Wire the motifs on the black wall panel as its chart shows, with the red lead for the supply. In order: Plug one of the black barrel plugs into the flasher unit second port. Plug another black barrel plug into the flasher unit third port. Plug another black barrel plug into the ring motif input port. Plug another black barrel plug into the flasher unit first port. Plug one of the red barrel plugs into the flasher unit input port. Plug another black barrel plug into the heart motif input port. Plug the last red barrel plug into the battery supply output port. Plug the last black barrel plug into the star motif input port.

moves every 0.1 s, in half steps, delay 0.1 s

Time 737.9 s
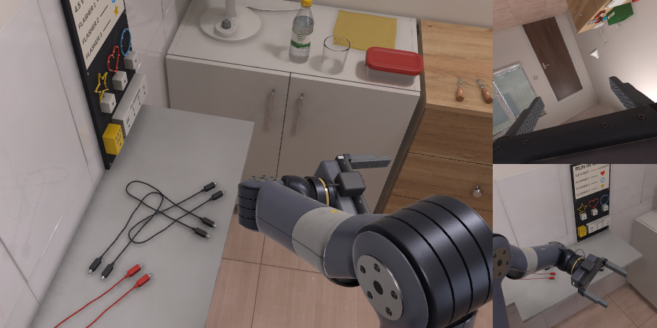C550 R569658369596514523478492597110e542593300

hold
B500498502
B500492506
R502500501 B501484512
B501476518
B502468524
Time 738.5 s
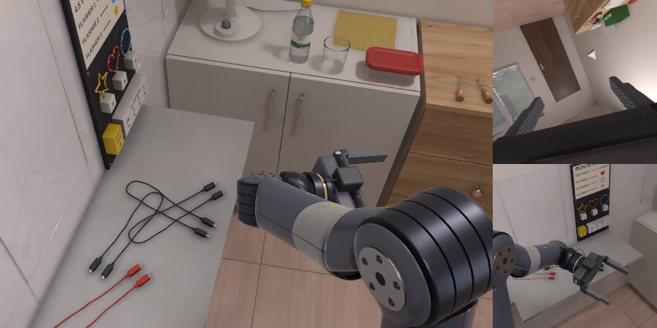C550 R568658373596514526475492597110e543593303

B502461530
B503455535
B503449539
B504445542
B505441546
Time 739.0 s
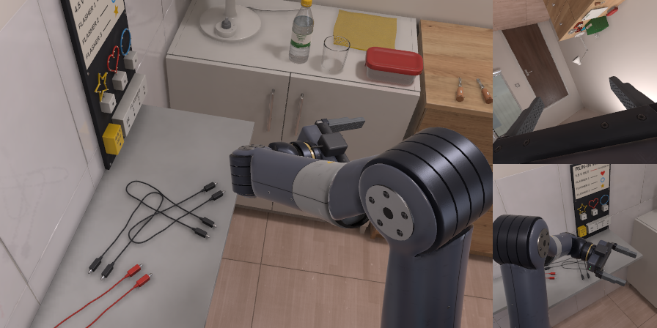C550 R563658395591514538463492593110e547593320

B505436550
B505433552
B506430553
B506429554
B506431553
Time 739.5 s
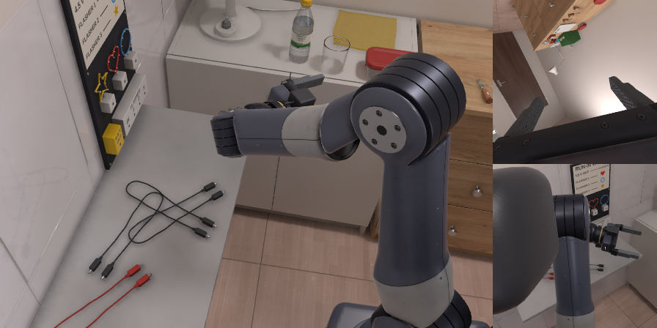C550 R550658426582514555446492584110e548593348

B506432553
B505433552
B505437549
B505439547
B504444543
